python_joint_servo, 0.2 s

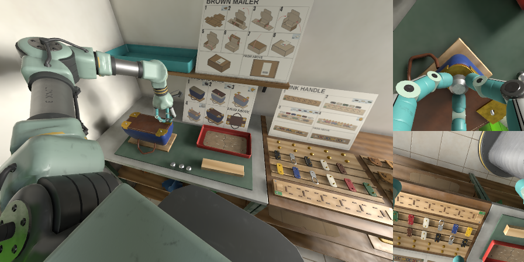R joints 111 72 -79 126 -121 142 93, 330 -350 1117, 0 0 -100, 0 100 0, 142, tips 0 -82 147, 71 41 146, -71 41 146. L joints 125 62 -141 99 127 -83 143, 459 432 958, 0 0 -100, 3 -100 0, 19, tips 0 18 146, 15 -8 147, -15 -8 146. Torso joints 369. Base. Camera 94 41 1405, 59 35 -72, 50 -86 0
right.servo_j([1.929, 1.263, -1.381, 2.202, -2.119, 2.476, 1.629])
right.gripper.move(0.142)
right.move_thumb(0.000, -0.082, 0.147)
right.move_index(0.071, 0.041, 0.146)
right.move_middle(-0.071, 0.041, 0.146)
left.servo_j([2.189, 1.074, -2.454, 1.730, 2.225, -1.441, 2.498])
left.gripper.move(0.019)
left.move_thumb(0.000, 0.018, 0.146)
left.move_index(0.015, -0.008, 0.147)
left.move_middle(-0.015, -0.008, 0.146)
torso.move(0.369)
base.move(0.000, 0.000, 0.000)

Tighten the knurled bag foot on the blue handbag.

right.servo_j([1.925, 1.264, -1.379, 2.204, -2.118, 2.473, 1.633])
left.servo_j([2.055, 1.135, -2.243, 1.734, 2.198, -1.572, 2.154])
left.gripper.move(0.004)
left.move_thumb(0.000, 0.007, 0.141)
left.move_index(-0.002, 0.001, 0.137)
left.move_middle(0.002, 0.001, 0.137)
torso.move(0.371)
